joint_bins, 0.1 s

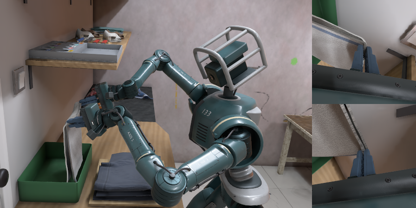R joints 128 26 -121 106 -137 61 11, 615 -95 1116, 94 0 -33, 33 0 94, 3. L joints 77 40 -62 106 38 -55 -37, 620 96 1099, 87 -39 -30, 33 -1 95, 6. Torso joints 326. Base. Camera 394 1110 1516, -7 -95 -31, -100 5 6

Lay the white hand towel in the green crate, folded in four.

126 127 128 126 134 127 124 0 126 128 127 126 132 128 128 17 128 128 128 128
